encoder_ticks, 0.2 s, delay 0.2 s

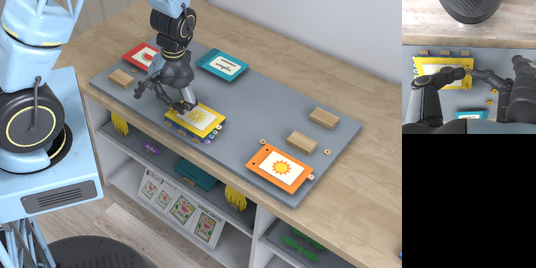R joints -17 27 13 140 -8 15 -85, 404 209 66, -5 4 -100, -53 84 6, 10, tips 0 -19 158, 30 100 174, 0 14 160, -30 102 173. Torso joints 510. Camera 183 -741 973, 21 66 -72, 95 -31 0
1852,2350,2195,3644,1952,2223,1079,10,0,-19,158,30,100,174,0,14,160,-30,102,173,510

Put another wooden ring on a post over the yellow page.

1847,2359,2190,3644,1948,2214,1082,0,0,-16,156,30,101,174,0,9,158,-30,101,173,510
